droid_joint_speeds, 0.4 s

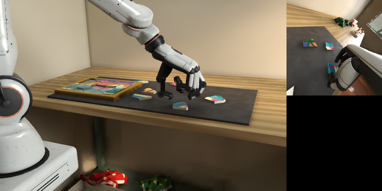R joints 36 -3 126 -51 39 58, 434 -346 32, 0 1 -100, 29 -96 0, 27, tips 23 33 155, 24 101 157, 9 62 105, -14 57 94, -30 55 84. Torso joints 358. Camera -384 -569 309, 88 38 -29, 39 -92 -3

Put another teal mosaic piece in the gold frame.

[0.00, 0.02, 0.03, -0.04, -0.04, 0.07, 0.80, 0.000, 0.000, 0.000, 0.000, 0.000, 0.000, 0.000, 0.000, 0.000, 0.000, 0.000, 0.000, 0.000, 0.000, 0.000, 0.000]
